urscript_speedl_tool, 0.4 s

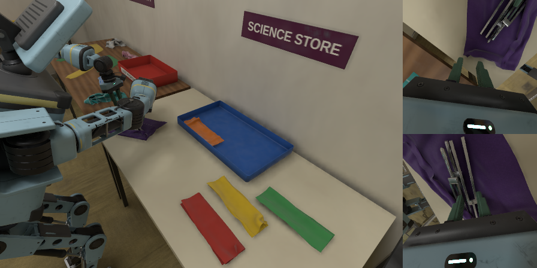R -318 689 957, -26 93 -26, 67 37 65, 28. L -439 632 1080, 18 98 -10, -42 -1 -91, 31. Base. Camera 714, 1 62 79, 100 -2 0

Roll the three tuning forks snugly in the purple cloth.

speedl(in_tool([0.000, 0.000, 0.000, 0.00, -0.01, -0.02]), a=5) # right
rq_move(201) # right
speedl(in_tool([0.000, 0.000, 0.000, 0.00, 0.00, 0.00]), a=5) # left
rq_move(183) # left
set_base([0.000, 0.000, 0.000])
